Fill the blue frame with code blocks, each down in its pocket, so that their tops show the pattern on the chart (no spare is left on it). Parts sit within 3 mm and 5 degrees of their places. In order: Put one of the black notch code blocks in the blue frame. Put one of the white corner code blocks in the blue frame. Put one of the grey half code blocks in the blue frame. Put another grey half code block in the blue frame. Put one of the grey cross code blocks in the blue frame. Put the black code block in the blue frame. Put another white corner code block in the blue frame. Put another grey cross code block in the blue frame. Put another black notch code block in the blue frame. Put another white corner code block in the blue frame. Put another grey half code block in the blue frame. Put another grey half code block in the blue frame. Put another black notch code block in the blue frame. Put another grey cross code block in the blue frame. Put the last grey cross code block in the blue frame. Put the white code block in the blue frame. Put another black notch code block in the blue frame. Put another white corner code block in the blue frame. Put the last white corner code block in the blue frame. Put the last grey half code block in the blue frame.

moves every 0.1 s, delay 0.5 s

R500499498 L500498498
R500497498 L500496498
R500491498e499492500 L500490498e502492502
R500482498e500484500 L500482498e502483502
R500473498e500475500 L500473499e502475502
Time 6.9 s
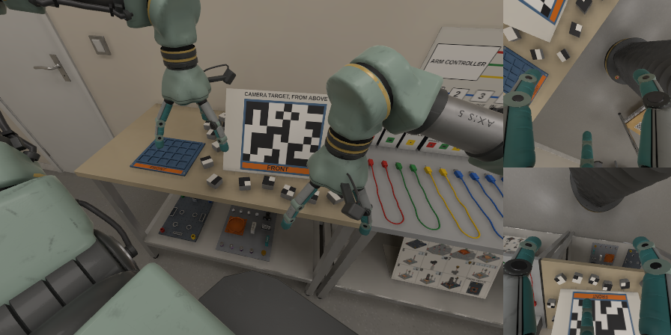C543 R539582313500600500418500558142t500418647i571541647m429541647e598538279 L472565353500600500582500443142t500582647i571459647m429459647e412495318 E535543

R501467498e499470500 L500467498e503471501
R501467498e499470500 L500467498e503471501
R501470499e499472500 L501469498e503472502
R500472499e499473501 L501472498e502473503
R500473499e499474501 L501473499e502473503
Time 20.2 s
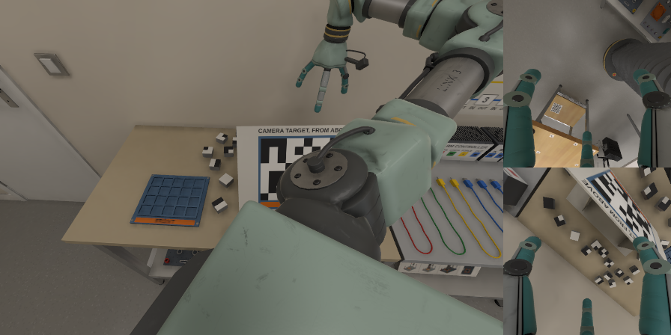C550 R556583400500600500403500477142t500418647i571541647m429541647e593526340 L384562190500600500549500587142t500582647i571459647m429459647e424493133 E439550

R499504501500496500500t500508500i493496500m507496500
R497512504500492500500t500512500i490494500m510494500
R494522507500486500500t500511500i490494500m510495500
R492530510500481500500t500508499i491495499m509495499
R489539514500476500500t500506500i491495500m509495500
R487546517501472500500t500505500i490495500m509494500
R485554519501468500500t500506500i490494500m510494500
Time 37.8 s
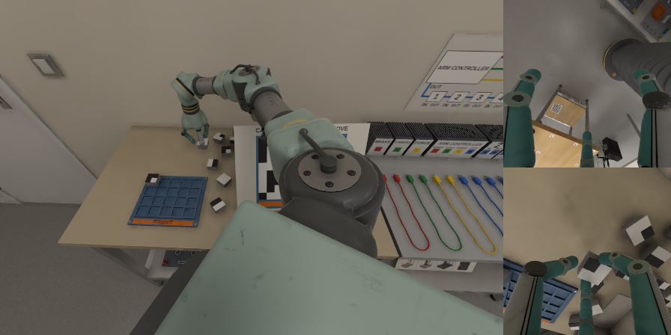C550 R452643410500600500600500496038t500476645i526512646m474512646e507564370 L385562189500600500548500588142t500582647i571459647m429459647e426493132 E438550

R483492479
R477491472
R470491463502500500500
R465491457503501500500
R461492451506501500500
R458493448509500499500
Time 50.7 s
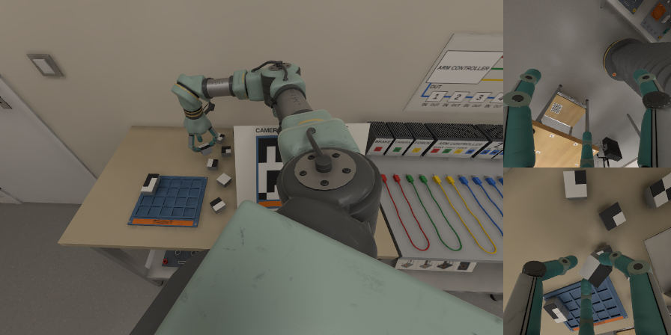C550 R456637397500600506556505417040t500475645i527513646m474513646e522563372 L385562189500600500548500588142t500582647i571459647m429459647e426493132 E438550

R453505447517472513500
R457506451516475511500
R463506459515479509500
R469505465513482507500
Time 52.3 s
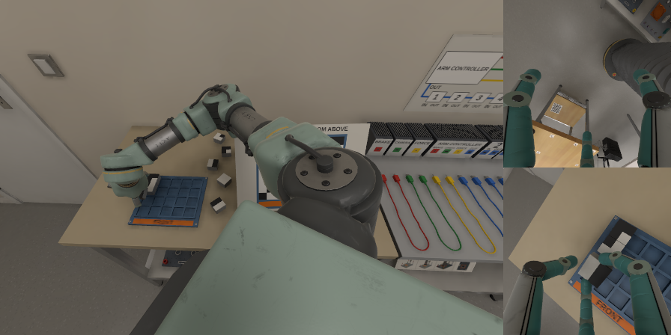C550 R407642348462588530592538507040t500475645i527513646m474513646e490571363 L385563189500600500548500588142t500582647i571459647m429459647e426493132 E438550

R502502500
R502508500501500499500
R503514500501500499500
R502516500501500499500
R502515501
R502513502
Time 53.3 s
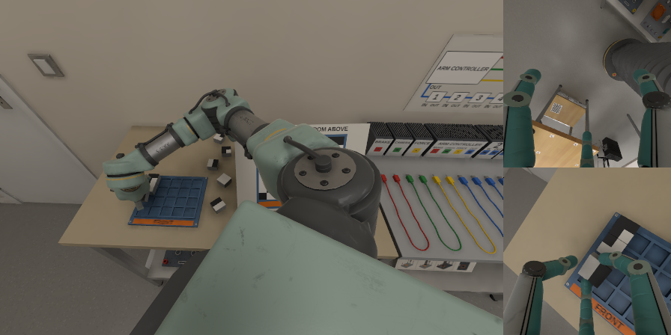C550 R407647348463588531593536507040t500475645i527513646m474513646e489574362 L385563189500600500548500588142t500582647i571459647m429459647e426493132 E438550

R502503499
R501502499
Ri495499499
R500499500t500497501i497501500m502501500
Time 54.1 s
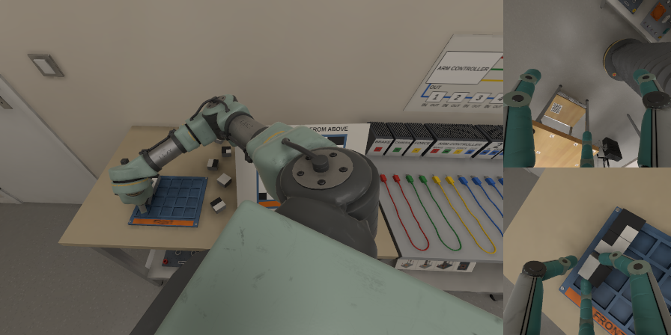C550 R408652349464588531593536507040t500475645i527513646m474513646e489577361 L385563189500600500548500588142t500582647i571459647m429459647e426493132 E438550

Ri504503500m498501500
Rt500499500i504503500
hold
hold
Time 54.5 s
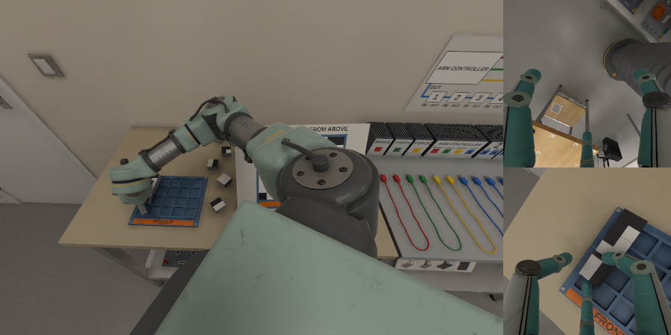C550 R407652349463588531593536507054t500464646i530517646m470517646e489578360 L385563189500600500548500588142t500582647i571459647m429459647e426493132 E438550

hold
Ri500500501
hold
R502499501
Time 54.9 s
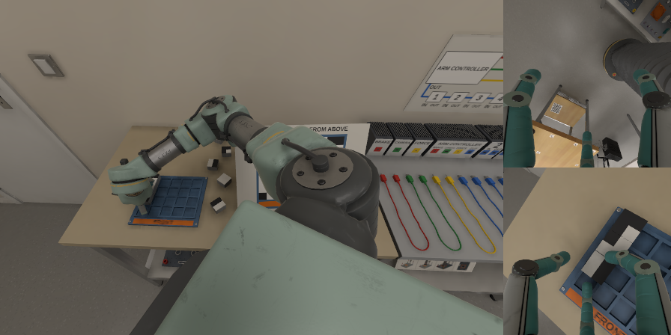C550 R407652349463588531593536507061t500462646i534520646m467519646e489578360 L385563189500600500548500588142t500582647i571459647m429459647e426493132 E438550

Ri499500500
Ri499500500
Ri499500500
hold
Ri499500500
R501498500
R501495500i498500500
R501490500
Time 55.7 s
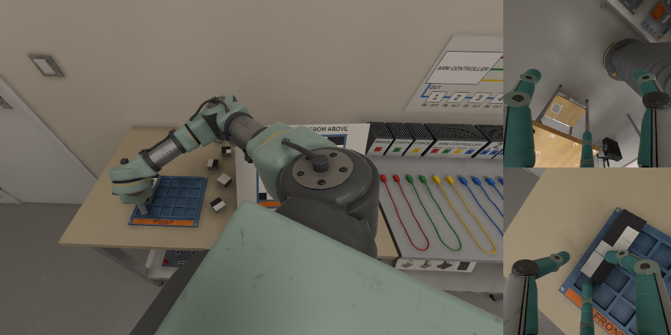C550 R407652349464588531593536507061t500462646i534519647m467519646e489577360 L385563189500600500548500588142t500582647i571459647m429459647e426493132 E438550

R501483500i499500500
R502479501
R507479506499497497500i501500500
R513482513499494494500
R521486523498490490500
R528488531497487487500
R536491541496482484500
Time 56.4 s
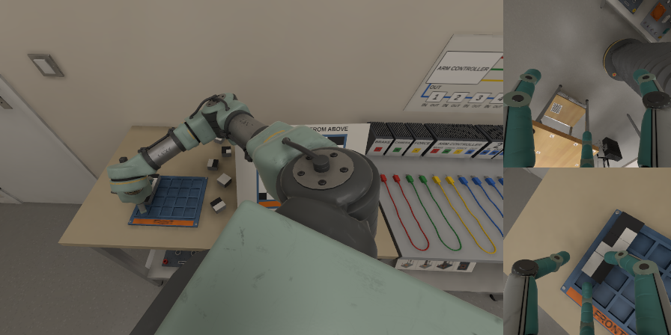C550 R407650349463588531593536507060t500462646i532519647m467519646e489576361 L385563189500600500548500588142t500582647i571459647m429459647e426493132 E438550

R542492548494479482500
R548493554492475481500
R551494558490473480500
R553496560490471481500
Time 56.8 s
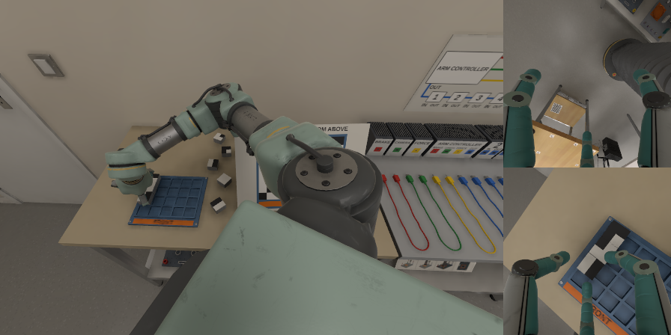C550 R411643353467590528594531513060t500462646i533519647m467519646e492570364 L385563189500600500548500588142t500582647i571459647m429459647e426493132 E438550

R553497560490471484500
R554499559493470489500
R555501559497470494500
R556503559503470498500
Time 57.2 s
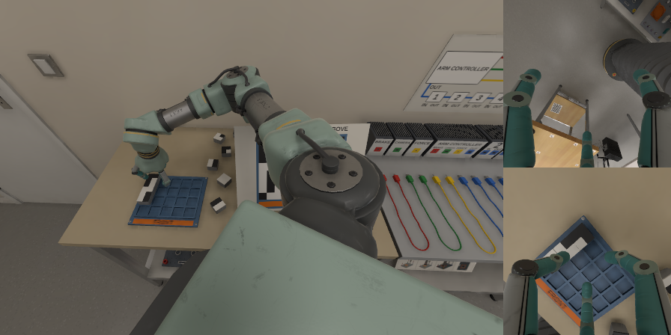C550 R425641368481597516593512533061t500462646i533519647m467519646e502563369 L385563189500600500548500588142t500582647i571459647m429459647e426493132 E438550

R556505558507470499500
R556506558510470498500
R555507557511470497500
R552508554512472496500
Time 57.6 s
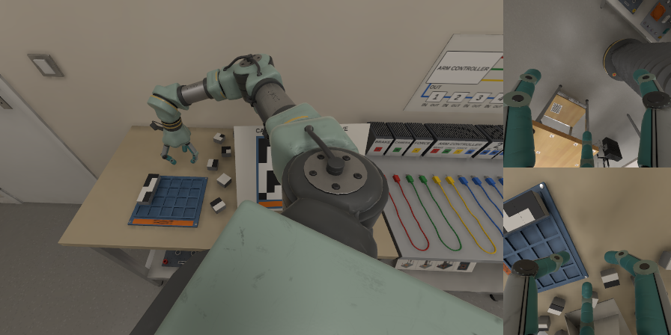C550 R444641388498600501578501563061t500462646i533519647m467519646e510558371 L385563189500600500548500588142t500582647i571459647m429459647e426493132 E438550

R547509549511475496500
R540508542510479496500
R534507535508482496500
R527505527507486497500
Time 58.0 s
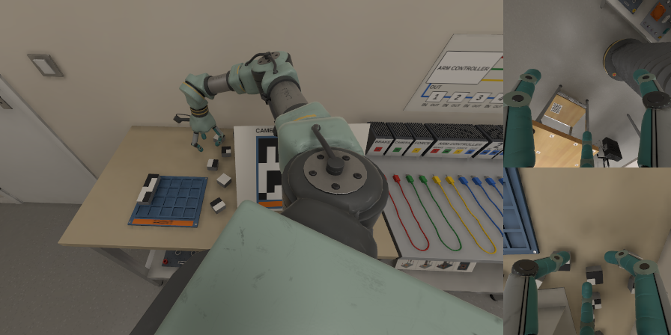C550 R463643409500600506551495586061t500462646i533519647m467519646e520557373 L385562189500600500548500588142t500582647i571459647m429459647e426493132 E438550

R521504520505489497500
R514502513504493498500
R510501508502495499500
R506500504
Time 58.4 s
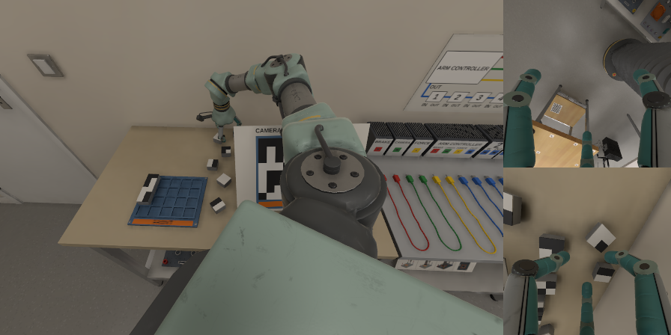C550 R480646427501598518522482596061t500462646i533519647m467519646e527559373 L385562189500600500548500588142t500582647i571459647m429459647e426493132 E438550

R503499502
hold
hold
R501498498501500499500
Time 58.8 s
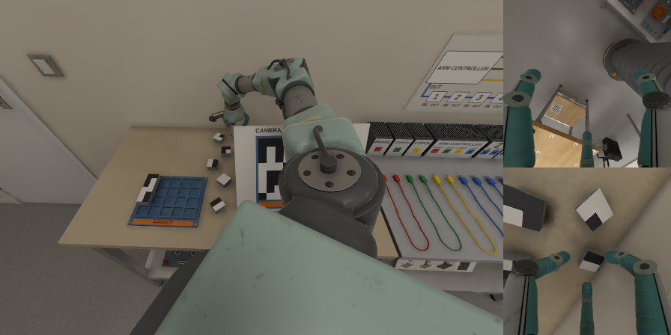C550 R488648436501597525507475597061t500462646i533519647m467519646e529561372 L385562189500600500548500588142t500582647i571459647m429459647e426493132 E438550

hold
hold
hold
R500498499
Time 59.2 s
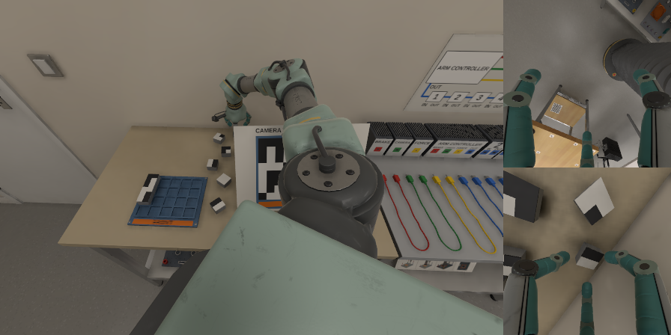C550 R489649437501597526504474597061t500462646i533519647m467519646e529561372 L385562189500600500548500588142t500582647i571459647m429459647e426493132 E438550

hold
R500501498
R499507497
R499513497
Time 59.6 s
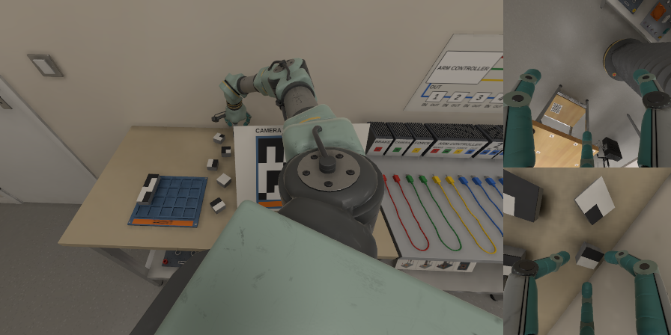C550 R489649437501596526504474596061t500462646i533519647m467519646e529561372 L385562189500600500548500588142t500582647i571459647m429459647e426493132 E438550

R499517498
R500516499500500501500t500501500i498499500m502499500
R500513499t500504499i494496498m506497499
R500508499t500505500i496497500m504498500
R501504498t500501500i498499500m501499500
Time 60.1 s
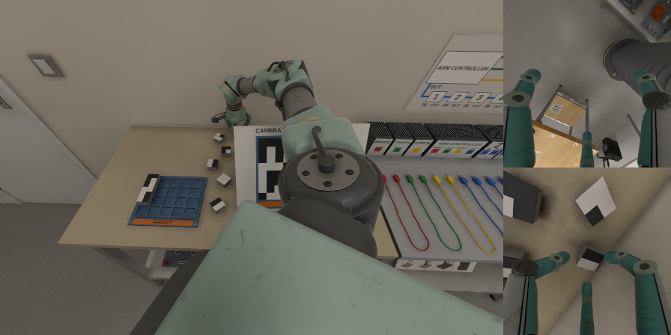C550 R489650437501596526504474596061t500462646i533519647m467519646e529562372 L385562189500600500548500588142t500582647i571459647m429459647e426493132 E438550

R501501498t500503499i496498499m504498499
R501499499t500501500i499500500m501500500
R501498500t500503500i496498500m504498500
R500498501t500503500i496498499m504498499
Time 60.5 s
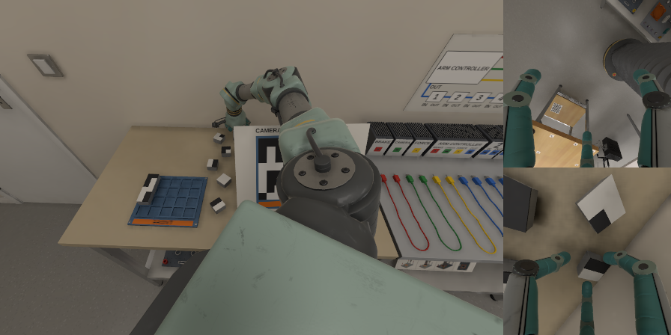C550 R489656437501597526504474596054t500464646i530517646m470517646e526566372 L385562189500600500548500588142t500582647i571459647m429459647e426493132 E438550

R500497500t500504500i495497499m504497499
R501495499m505497499
R501488499i495498499
R501478499
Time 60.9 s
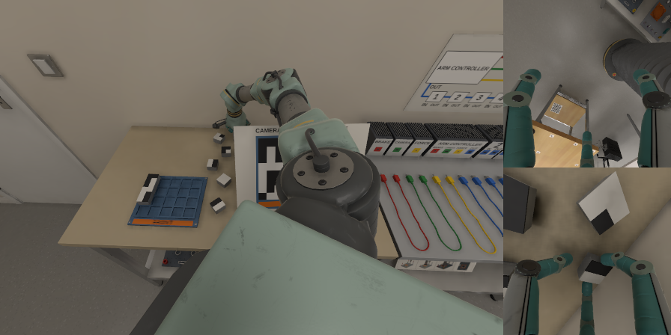C550 R489657437501597526504474596049t500467646i528516646m472516646e525567372 L385562189500600500548500588142t500582647i571459647m429459647e426493132 E438550

R501470499
R501466498i496499499
R501472498
R501482498
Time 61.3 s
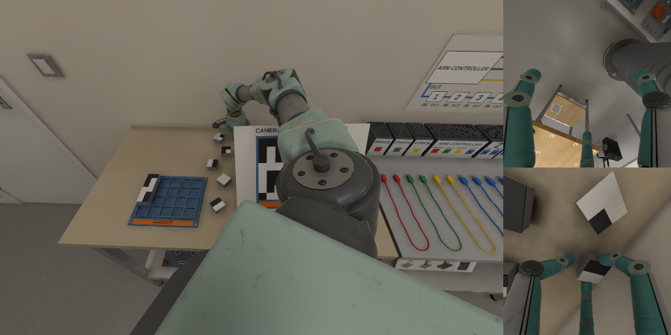C550 R489657438501597526504474596043t500471646i526514646m473514646e525567371 L385562189500600500548500588142t500582647i571459647m429459647e426493132 E438550

hold
hold
hold
hold
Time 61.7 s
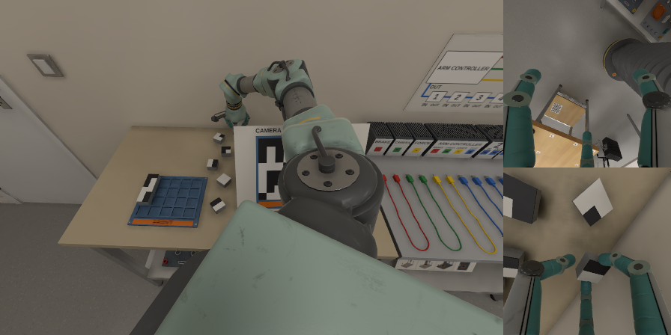C550 R489647438500597526504474596042t500471646i526513646m473513646e529562372 L385562189500600500548500588142t500582647i571459647m429459647e426493132 E438550

hold
hold
R500497498
hold
R499497498
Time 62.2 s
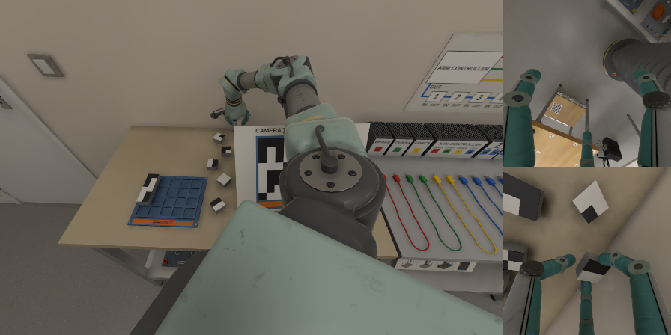C550 R489645438501597526504474596042t500471646i526513646m473513646e530560373 L385562189500600500548500588142t500582647i571459647m429459647e426493132 E438550

hold
hold
hold
R501498498
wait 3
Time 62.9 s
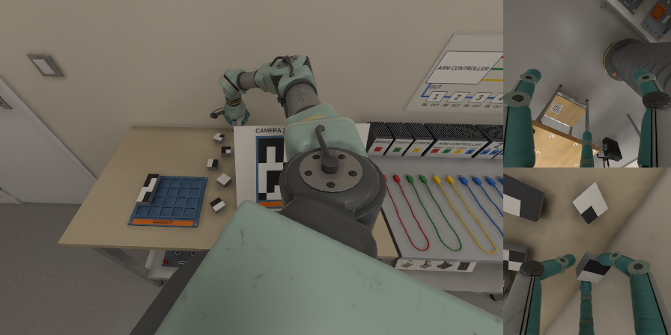C550 R488645437501597526504474596042t500471646i526513646m473513646e530559373 L385562189500600500548500588142t500582647i571459647m429459647e426493132 E438550

R496496493499500500500
R490494487498500500500
R481492479496500500500
R475491472494501500500
R467490464493501500500
R462489458491501500500
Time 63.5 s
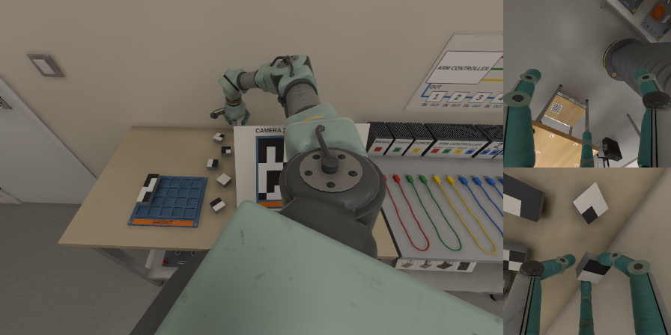C550 R489645437501597526504474596042t500471646i526513646m473513646e531559373 L385562189500600500548500588142t500582647i571459647m429459647e426493132 E438550

R457490452490501500500
R454490449490501501500e474493500
R452492447490501501500
R451493446491501502500
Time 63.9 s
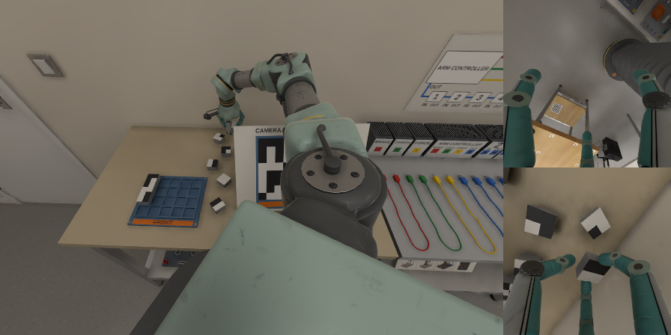C550 R482643430501598521505479598042t500471646i526513646m473513646e529558373 L385562189500600500548500588142t500582647i571459647m429459647e426493132 E438550

R452496445497501505500
R453499444503501508500
R453501444509501511500
R453502444511501512500
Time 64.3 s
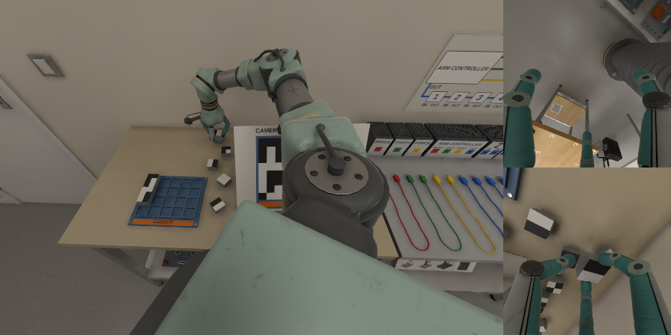C550 R466640414500600510506490599042t500471646i526513646m473513646e524556373 L385562189500600500548500588142t500582647i571459647m429459647e426493132 E438550

R456504447511501512500
R460505452510501511500
R465505459508501509500
R470505465507500508500
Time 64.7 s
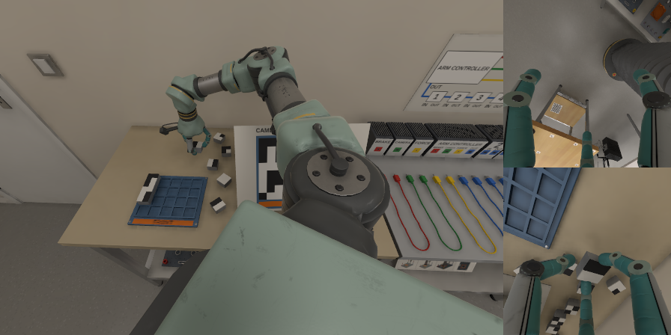C550 R449639395494600508508493599042t500471646i526513646m473513646e517555373 L385562189500600500548500588142t500582647i571459647m429459647e426493132 E438550

R477504473506500506500
R483503479505500505500
R489502486
R494502490502500502500
